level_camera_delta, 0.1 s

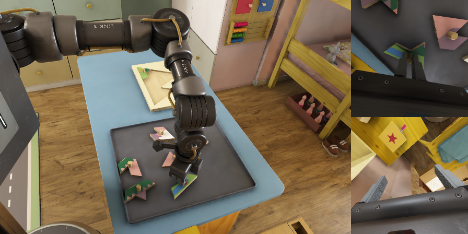R -96 349 -202, 0 100 0, 9 0 100, 110. L 68 688 433, 0 100 0, 47 0 88, 12. Base. Camera 731, 5 70 72, 100 -6 0

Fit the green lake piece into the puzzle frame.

R500500500500500500500 L499472505500503500488 B500500500
